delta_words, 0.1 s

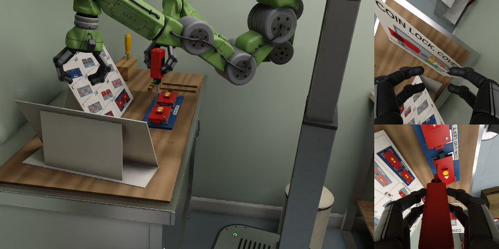R -83 428 1454, -20 87 -46, 93 1 -38, 35, tips 19 -25 146, 18 25 146, -18 25 145, -18 -26 146. L -264 356 1026, -13 99 -5, -91 -14 -38, 45, tips 18 31 131, 18 -30 131, -18 -30 131, -18 29 130. Base. Camera 621, 3 41 91, 100 -6 0

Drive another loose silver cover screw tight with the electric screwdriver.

R down 6 tipaway 0 close 15t499535483i499454474m499453472r499547472 L left 1 tipaway 0 close 1t500499500i500500500m500501499r500500500 B500500500
